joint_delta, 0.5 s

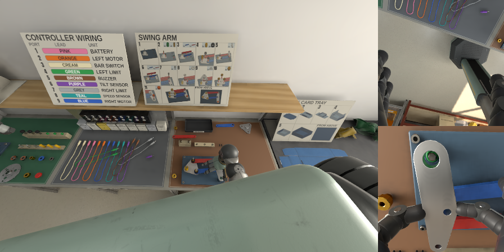R joints -29 -2 1 122 2 -93 -84, 289 -231 855, 0 2 -100, 15 99 2, 33, tips 0 -27 129, 23 78 145, 0 24 130, -23 89 140. L joints 9 139 6 117 -77 50 -148, 361 428 1382, 0 0 -100, 0 -100 0, 126, tips 0 76 145, 23 -74 147, 0 -74 147, -23 -74 147. Torso joints 903. Base. Head -13 56. Camera 122 -15 1618, 54 -13 -83, -22 -97 0

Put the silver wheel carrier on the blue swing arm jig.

R501498502468498531499486t500517493i500500500m500474486r500500500 B500500500 E501500
